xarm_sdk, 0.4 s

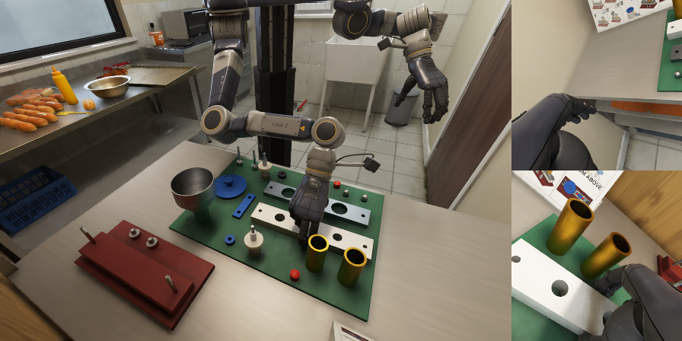R 590 -142 846, 0 0 -100, 74 -67 0, 48, tips 15 16 124, 23 79 125, 6 79 125, -10 42 57, -22 41 51. L 403 249 1012, 0 0 -100, -100 0 0, 96, tips 15 12 123, 21 -106 124, 4 -106 125, -13 -107 122, -28 -104 102. Base. Camera 898 -341 1321, -76 17 -63, 26 96 -6
right.set_servo_cartesian([590.1, -142.3, 845.5, 179.9, 0.2, 47.8])
right.set_gripper_position(428)
right.move_thumb(14.7, 15.7, 124.3)
right.move_index(23.4, 78.9, 125.4)
right.move_middle(6.0, 79.1, 125.3)
right.move_ring(-9.8, 41.7, 56.5)
right.move_little(-21.7, 41.2, 51.4)
left.set_servo_cartesian([402.8, 249.1, 1012.1, 179.8, 0.2, -90.0])
left.set_gripper_position(850)
left.move_thumb(15.1, 12.0, 123.1)
left.move_index(21.1, -105.7, 124.2)
left.move_middle(4.0, -106.2, 125.3)
left.move_ring(-12.5, -106.9, 121.5)
left.move_little(-28.1, -104.4, 102.2)
base.move(0.0, 0.0, 0.0)

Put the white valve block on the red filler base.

right.set_servo_cartesian([591.5, -140.7, 845.9, 179.9, 0.1, 47.8])
right.set_gripper_position(485)
right.move_thumb(14.7, 12.0, 124.6)
right.move_index(23.5, 82.7, 125.6)
right.move_middle(6.1, 82.8, 125.8)
right.move_ring(-10.0, 41.3, 57.0)
right.move_little(-21.4, 41.2, 51.4)
left.set_servo_cartesian([402.9, 249.3, 1012.1, 179.8, 0.2, -90.0])
base.move(0.0, 0.2, 0.0)
